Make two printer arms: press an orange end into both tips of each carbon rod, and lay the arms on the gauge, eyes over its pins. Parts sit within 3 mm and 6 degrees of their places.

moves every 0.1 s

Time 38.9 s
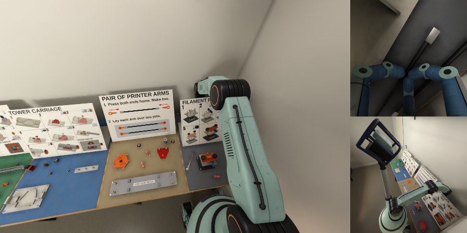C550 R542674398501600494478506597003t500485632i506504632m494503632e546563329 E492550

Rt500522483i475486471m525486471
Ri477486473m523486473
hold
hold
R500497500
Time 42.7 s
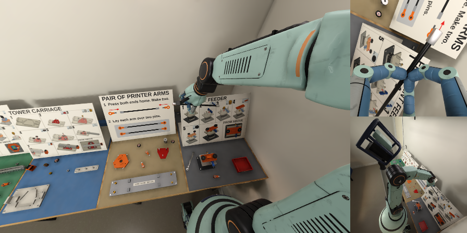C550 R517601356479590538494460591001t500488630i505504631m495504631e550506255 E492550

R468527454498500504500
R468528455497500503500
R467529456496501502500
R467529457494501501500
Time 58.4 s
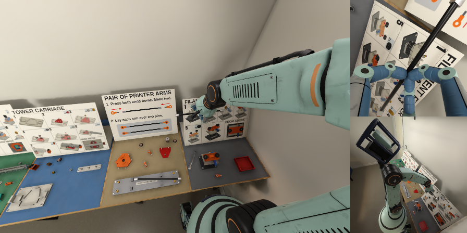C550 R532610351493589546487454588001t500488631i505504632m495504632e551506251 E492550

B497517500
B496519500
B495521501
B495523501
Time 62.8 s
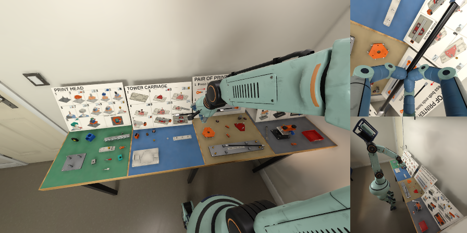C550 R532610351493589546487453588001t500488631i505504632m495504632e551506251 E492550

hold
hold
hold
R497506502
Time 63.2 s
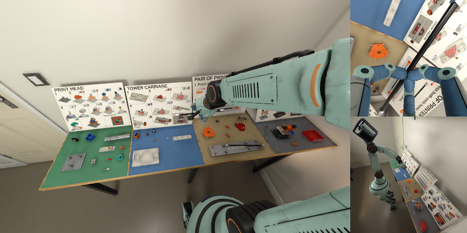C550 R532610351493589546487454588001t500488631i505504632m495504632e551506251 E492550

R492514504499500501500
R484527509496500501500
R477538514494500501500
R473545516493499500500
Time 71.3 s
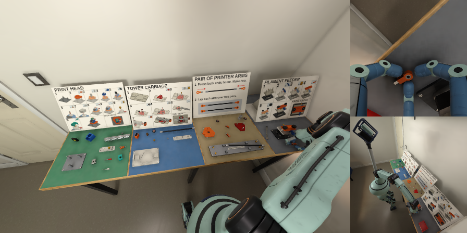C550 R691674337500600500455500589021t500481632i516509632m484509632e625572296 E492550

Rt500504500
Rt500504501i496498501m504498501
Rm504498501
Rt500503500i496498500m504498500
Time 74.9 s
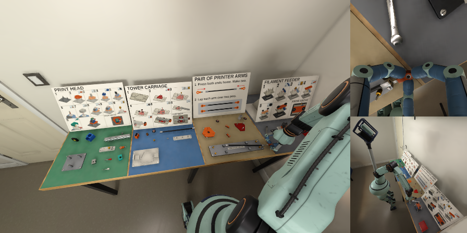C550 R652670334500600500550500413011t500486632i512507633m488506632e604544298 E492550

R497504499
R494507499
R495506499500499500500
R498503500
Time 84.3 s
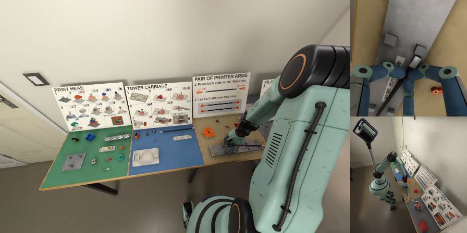C550 R589672336500600500501500600002t500486631i506504631m495504631e572530303 E492550

Ri477486474m523486474
Rt500519486
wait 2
R500495499
R498487499
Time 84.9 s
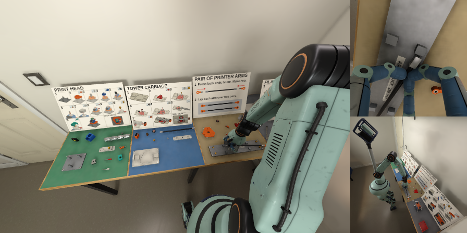C550 R589671335500600500501500600001t500488630i506504631m495504631e572530302 E492550

R492474497502499499500
R483465494503496499500
R469471488505493498500
R458484484506492498500
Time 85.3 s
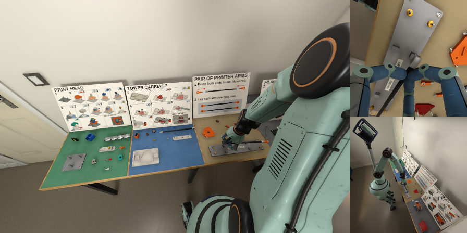C550 R579659332502600506494494600001t500488630i506504631m495504631e564520292 E492550

R452494483504491499500
R451499484501490500500
R451503485496490500500
R453507485493491500500
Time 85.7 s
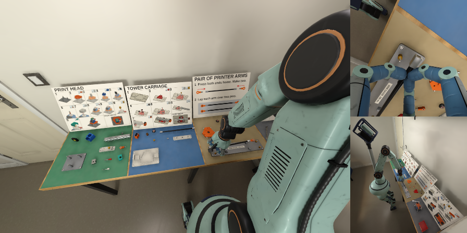C550 R558659325503600506480495598001t500488630i506504631m495504631e554516287 E492550

R465512489494493501500
R478515493496495501500
R490511497
hold
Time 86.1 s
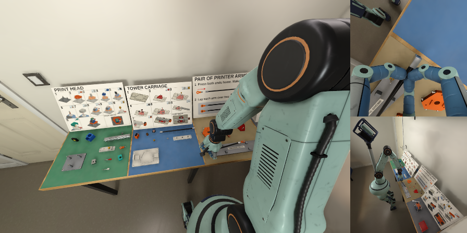C550 R550664322502600501474500597001t500488630i506504631m495504631e549519291 E492550

hold
hold
R500504501
R500509501500501500500
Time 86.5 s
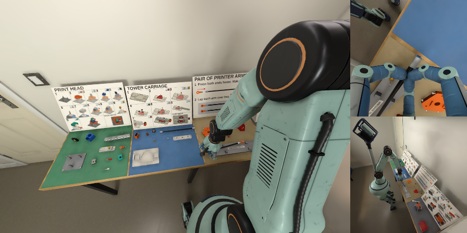C550 R550664322502600501474500597001t500488630i506504631m495504631e549519292 E492550

R500513501
R500515500
R500513500
R500510500
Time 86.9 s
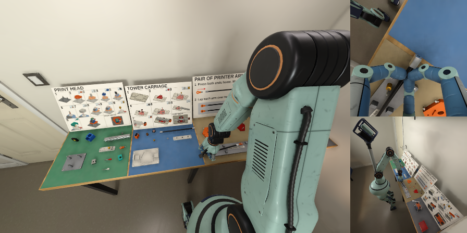C550 R550671322502600501475500597001t500488630i506504631m495504631e549523298 E492550

R500507500
R500505500
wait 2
R500500500
hold
Rt500518486
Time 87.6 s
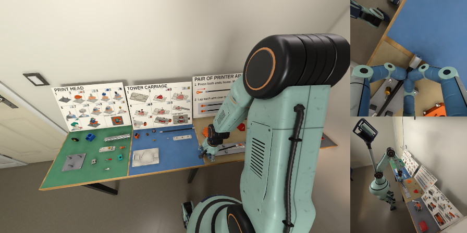C550 R550672323502600501475500597001t500488630i506504631m495504631e549525300 E492550

Rt500512491i483490483m516490483
Rt500501498i499499495m501499495
Rt500493502i511506501m489505501
Rt500492503i512506502m487506502
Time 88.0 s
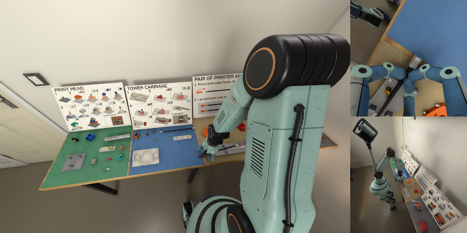C550 R550672323502600501475500597006t500485631i508505630m493505629e549525300 E492550

Rt500492502
Rt500497501
hold
Rt500501500
hold
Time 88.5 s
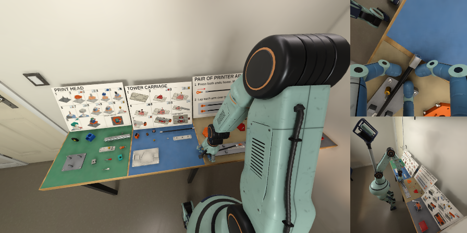C550 R550672323502600501475500597025t500479633i517510633m482510632e549525300 E492550

hold
R500492500
R501484501500502500500
R508476508500514501500
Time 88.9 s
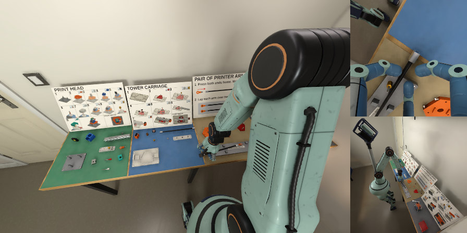C550 R550668323502600501479499598025t500479633i517510633m482510633e549522297 E492550

R517473518500529501500
R525479526500540501500
R529488531500546500500
R531494532500548500500
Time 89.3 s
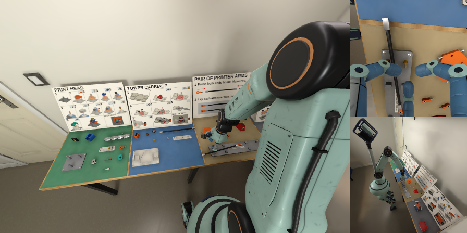C550 R561660335501600500539499592025t500479633i518510633m482510633e554520293 E492550

R532496533500549500500
R532497533501549501500
R531499533501549500500
R531501533500549500500
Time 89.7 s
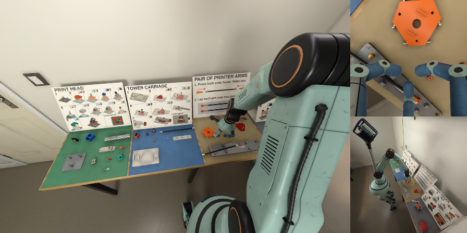C550 R573659347500600500587500550025t500479633i518510633m482510633e561524299 E492550

R531502533500548500500
R532503533501549500500
R532505533501549500500
R531508532500549500500
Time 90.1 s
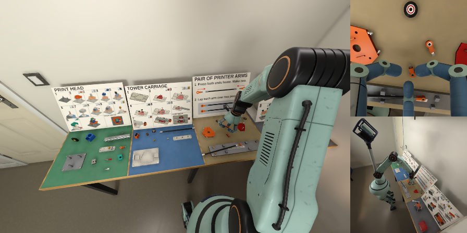C550 R589661363500600500595500470025t500479633i518510633m482510633e568532307 E492550

R529510531500547500500
R521514522501535500500
R512515513501522500500
R505510506501511499500
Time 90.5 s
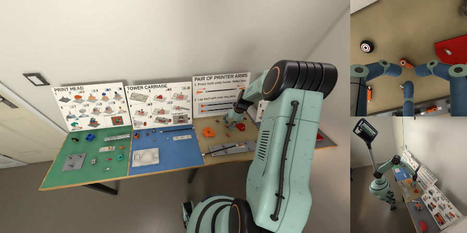C550 R597667371499600500572500430025t500479633i518510633m482510633e574542313 E492550

R501503502500504499500
R500500499
R500500499
R499501500
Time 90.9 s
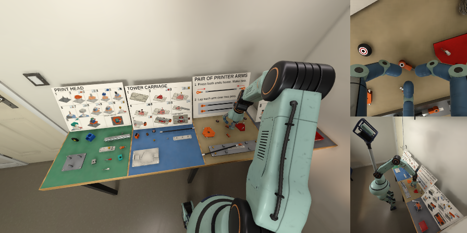C550 R597667372500600500571500429025t500479633i518510633m482510633e574542314 E492550

R494508503
R490515506500499500500
R493516505
R498513502
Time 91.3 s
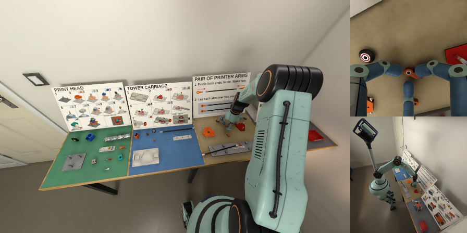C550 R594672373500600499571499430025t500479633i518510633m482510633e573546317 E492550

R500509500
R500506500
hold
hold
R500502500t500505500i496498500m504498500
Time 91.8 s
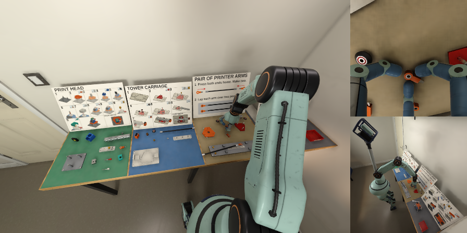C550 R594674373500600500571500430025t500479633i517510632m482510632e573547318 E492550

hold
Ri496498500m504498500
Rt500504500i496498500m504498500
Ri496498500m504498500
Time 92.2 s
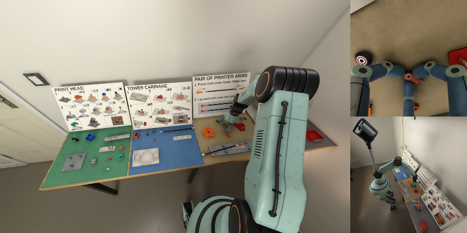C550 R594674373500600500571500430015t500485632i513508632m486508632e573547318 E492550

Rt500504500i496498500m504498500
Rt500504500i500500501m501499500
Rt500500499i498499499m502499499
Rt500500499m502499498
Ri498498498
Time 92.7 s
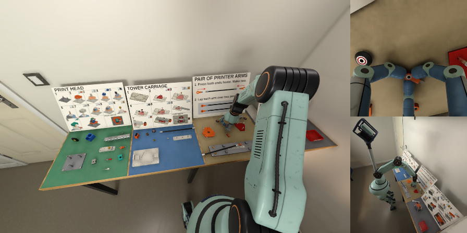C550 R594674373500600500571500430011t500487632i512507632m488507632e573547318 E492550

hold
Ri498499499
hold
R500497500
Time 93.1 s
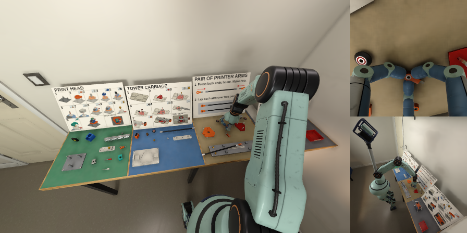C550 R594674373500600500571500430011t500487632i512507632m488507632e573547318 E492550

R499490500
R494481495501497500500
R483474485500492500500
R472475474500487500500
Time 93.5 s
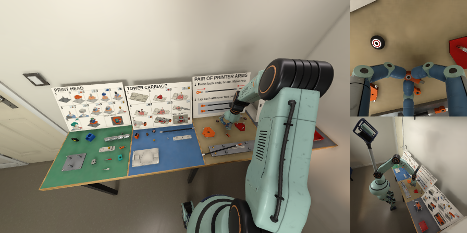C550 R589666369500600500577500436011t500486632i512507632m488507632e570541313 E492550

R464483466500483500500
R460491463499481500500
R458496462499480500500
R458498461499480500500
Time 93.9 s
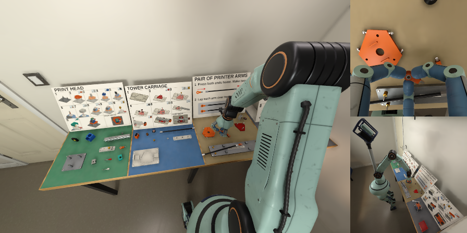C550 R572662353501600501592500461011t500486632i512507632m488507632e561529304 E492550

R459499461499481501500
R458500461499480501500
R458502462499480500500
R458503463500481500500
